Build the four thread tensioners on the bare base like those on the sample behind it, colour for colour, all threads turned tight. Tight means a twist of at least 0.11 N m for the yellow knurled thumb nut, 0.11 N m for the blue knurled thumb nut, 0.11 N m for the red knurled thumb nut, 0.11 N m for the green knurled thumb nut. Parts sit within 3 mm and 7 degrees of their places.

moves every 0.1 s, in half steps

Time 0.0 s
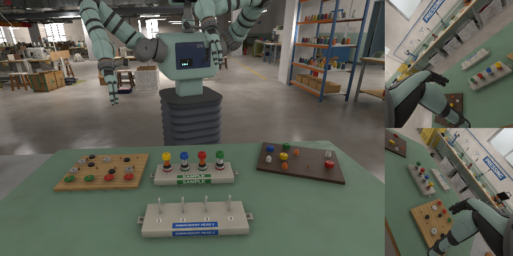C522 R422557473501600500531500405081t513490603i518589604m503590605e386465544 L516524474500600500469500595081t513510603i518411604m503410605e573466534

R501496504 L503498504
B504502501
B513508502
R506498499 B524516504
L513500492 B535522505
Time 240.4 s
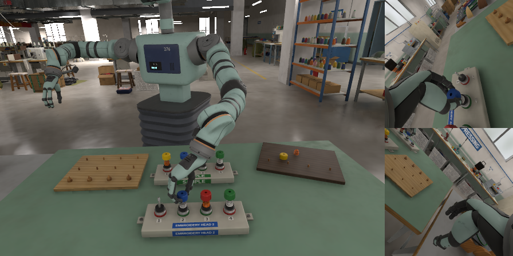C522 R351564490500600500493500400050t512508605i520571606m505570606e338515586 L490595372500600500580501560019t520476604i521443606m505446605e533549454

Lt500501500i501500500m500499500
L497492506i501499500
L499490506t500502500i501498500m501498500
L501482504t500502500i500498500m500498500
L507474505t499505500i500495500m500495500
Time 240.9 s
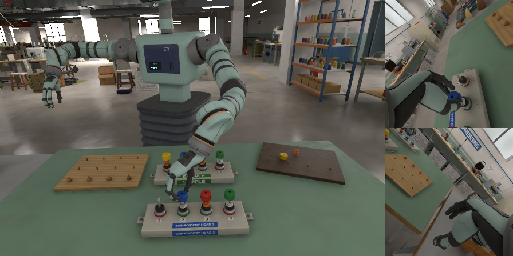C522 R351564491500600500493500400050t512508605i520571606m505570606e338515586 L490593373500600500581500559024t520479604i522441606m505443605e533549454

L527462519500496500500t496510500i499491499m500488499
L549458538500490500500t495508500i498492499m500491500
L572472555500488500500t495505500
L585488565502486502500t496502500i499499500
L590496569502486502500
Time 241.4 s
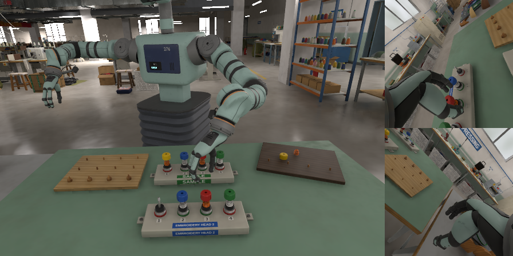C522 R351564491500600500493500400050t512508605i520571606m505570606e338515586 L504586384500600499575501566043t514488604i520433605m505433605e554551463

L590498569502486500500m501500500
L590498569502486500500
L590498569502486500500
L590498569502486500500
L590498569500486500500
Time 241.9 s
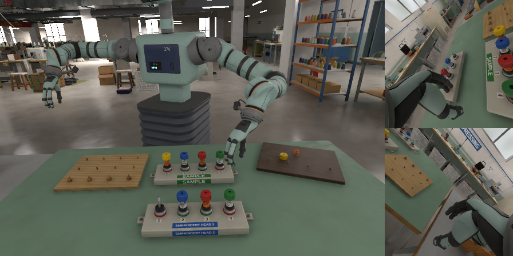C522 R351564491500600500493500400050t512508605i520571606m505570606e338516586 L528586402500600500566500576043t513488604i520433605m506433605e578548483

L590498569500486500500
L592498569502486500500e550482586
L590498569502486500500
L590500569502486500500
L590500569502486500500
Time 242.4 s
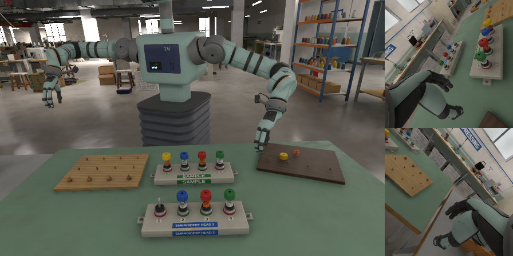C522 R351564491500600500493500400050t512508605i520571606m505570606e338516586 L555586422499600500554501584043t513488604i520433605m506433605e592543508

L592498569500486498500
L592500569500486498500e510502588
L590506569502484500500e503504584
L588518567502484500500e496510579
L585530565500486498500
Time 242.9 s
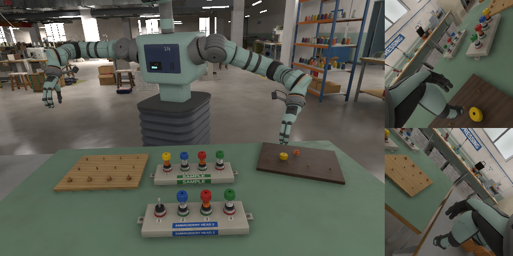C522 R351564491500600500493500400050t512508605i520571606m505570606e338516586 L579589440499600500542501591043t513488604i520433605m506433605e594544531

L581546560500486498500
L574554555502486500500
L556550543502488500500
L538538529500492498500
L520520515500496498500
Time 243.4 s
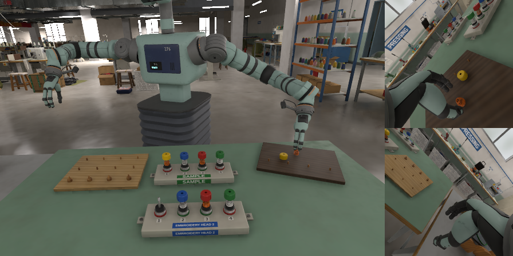C522 R351564491500600500493500400050t512508605i520571606m505570606e338516586 L595602452499600499533501594043t513488604i520433605m506433605e589550543

hold
hold
hold
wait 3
L500498498
hold
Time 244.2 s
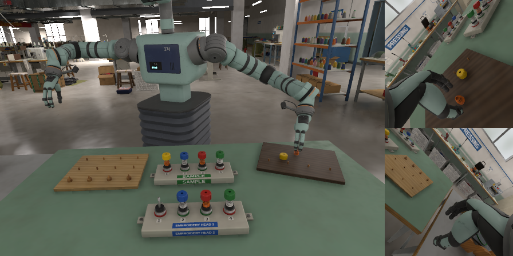C522 R351564491500600500493500400050t512508605i520571606m505570606e338516586 L595602452500600500533500594043t513488604i520433605m506433605e589551543

hold
hold
L498508502t500495500i500505500m500505500
L498520502
L500524500t500495500i500505500m500505500
L500522500t500496500i500505500m500505500
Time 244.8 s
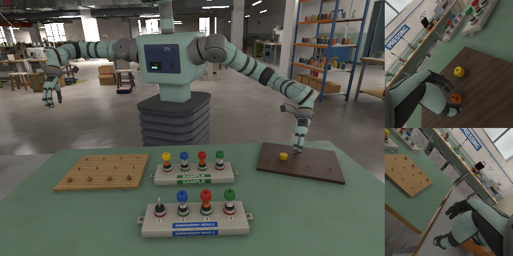C522 R351564491500600500493500400050t512508605i520571606m505570606e338516586 L595606452500600500533500594034t513484604i520438605m506438605e588553543

L500514500t500496500i500505500m500505500
L500504500t500496500i500505500m500505500
Lt500496500i500505500m500505500
Lt499496500i500505500m500505500
Lt499496500i500505500m500505500
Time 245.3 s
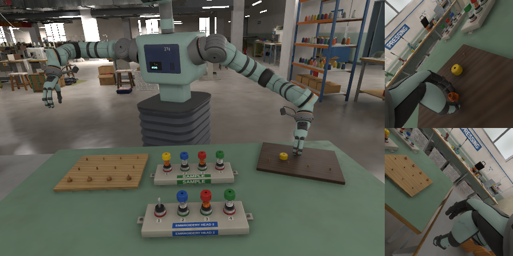C522 R351564491500600500493500400050t512508605i520571606m505570606e338516586 L595608452500600500533500594021t513479605i520446605m506445605e587554543

Lt500496500i500505500m500505500
Lt500496500i500505500m500505500
Lt500495500i500505500m500505500
Lt500499500i499501500m500501500
Lt501494499i499502499m499502499
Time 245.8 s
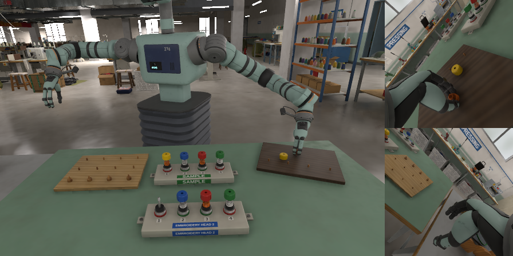C522 R351564491500600500493500400050t512508605i520571606m505570606e338516586 L595608452500600500533500594013t513476605i521450606m506451606e587554543

Lt501489497i499505498m499504498
L500494500t501486496i499506498m499506497
L500488500t501488496i499506498
L498478500t501487496i498508498m500507497
L496464499
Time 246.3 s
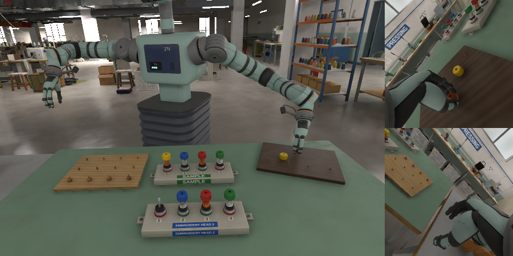C522 R351564491500600500493500400050t512508605i520571606m505570606e338516586 L595607452500600500533500594010t513473604i520451606m505451605e588553543

L480442488t500488496
L458424473e520464485
L438424462e520466471
L427436451e519470459
L418458446e515480446
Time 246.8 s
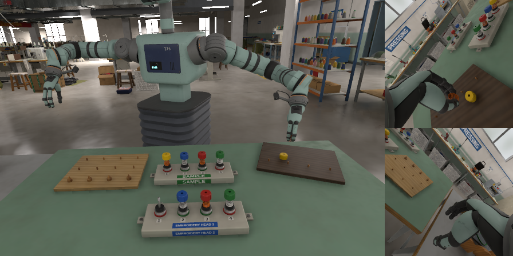C522 R351564491500600500493500400050t512508605i520571606m505570606e338516586 L582589443500600500533500595010t513474604i520451606m505451605e593544537

L412476443e509490434
L410490441e502500425
L409494439e495506420
L407496440
L410498441
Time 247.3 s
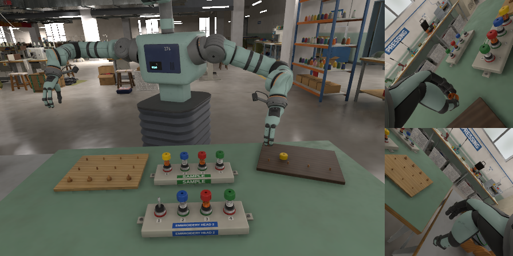C522 R351564491500600500493500400050t512508605i520571606m505570606e338516586 L557586427500600500533500595010t513474604i520451606m505451605e593543516

L410498441
L410496441e468514407
L410496441e458522411
L408498442500500502500e448526412
L408496442e438528413
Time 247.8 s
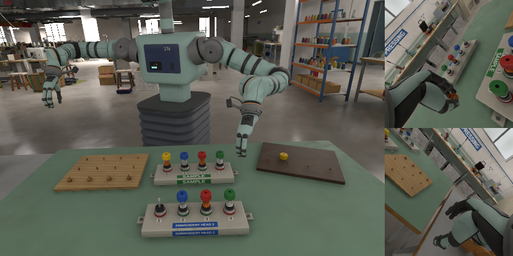C522 R351564491500600500493500400050t512508605i520571606m505570606e338516586 L532586410500600500532500595010t513474604i520451606m505451605e584547491

L408496442e431530418
L408498442e423530423
L406498442e416528426
L406498442
L406498442
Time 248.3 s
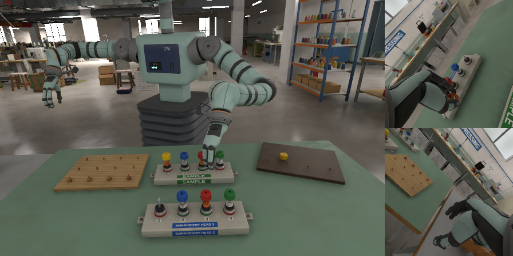C522 R351564491500600500493500400050t512508605i520571606m505570606e338516586 L507586393500600501532500595010t512474604i520451606m505451605e563553470

L408498442
L408500442
L406506444
L410512445
L428516457
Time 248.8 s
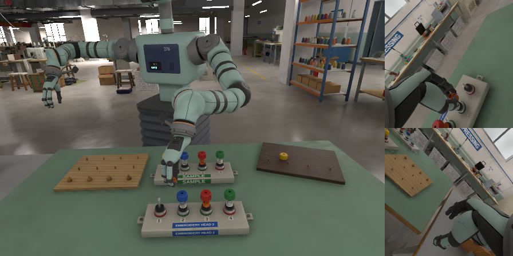C522 R351564491500600500493500400050t512508605i520571606m505570606e338516586 L482587377500600501532499595010t512474604i520451606m505451605e535552456

L450516472
L474510487
hold
hold
hold
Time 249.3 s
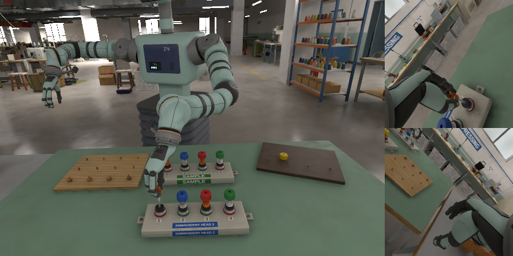C522 R351564491500600500493500400050t512508605i520571606m505570606e338515586 L475590373500600500532500595010t512474604i520451606m505451605e527551454

hold
L500498502
L500498502
hold
L502498502
Lt499488497i499508497
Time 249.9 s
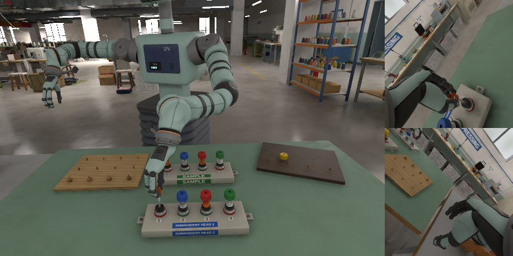C522 R351564491500600500493500400050t512508605i520571606m505570606e338515586 L475590372500600500532500595010t512474604i520451606m505451605e526551454

hold
hold
L501506504
L503516504t502487496
L502524502
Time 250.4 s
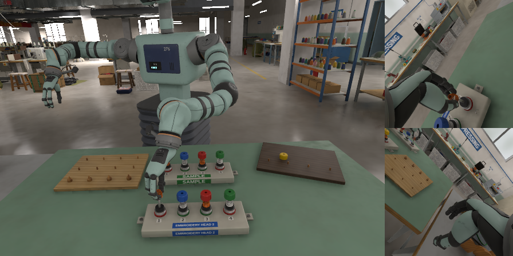C522 R351564491500600500493500400050t512508605i520571606m505570606e338515586 L475593373500600500532500595010t511474605i521453605m505451605e526551454

L502528502
L502522502
L500512502
L502508502
L502506502
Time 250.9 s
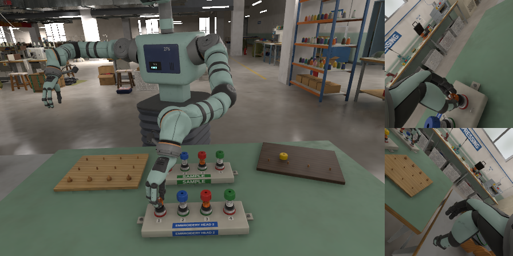C522 R351564491500600500493500400050t512508605i520571606m505570606e338515586 L475598372500600500532500595010t511474605i521453605m505451605e525553455

L503508504
L503508504
L502504502t503487496
hold
hold
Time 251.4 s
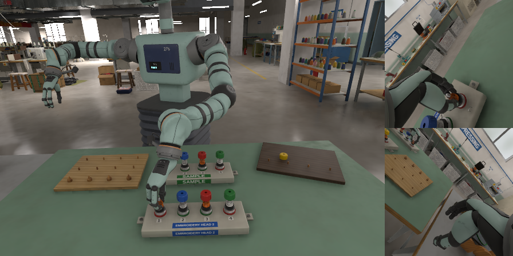C522 R351564491500600500493500400050t512508605i520571606m505570606e338515586 L475600373500600500532500595010t512474605i521452605m505451605e525554456

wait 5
Lt501493499i499503499m500503499
L502496502t500501500i500501500m500501500
L502492502i500499500m500499500
L502488502t500501500i500499500m500498500
L502476502t500501500i500498500m500497500
